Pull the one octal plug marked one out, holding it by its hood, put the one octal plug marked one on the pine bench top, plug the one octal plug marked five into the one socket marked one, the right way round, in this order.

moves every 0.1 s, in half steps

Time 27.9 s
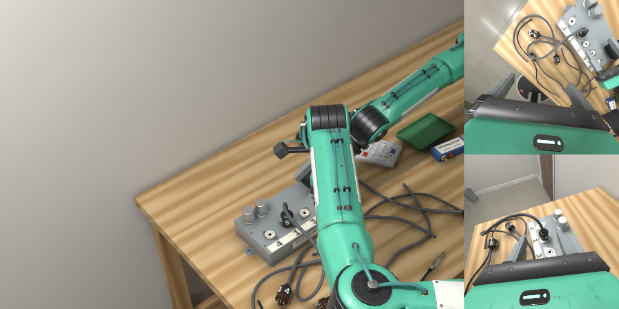C541 R513777531423554465458499591062e633735599 L522746482501600499531500595110e525702390

hold
R501498497
done
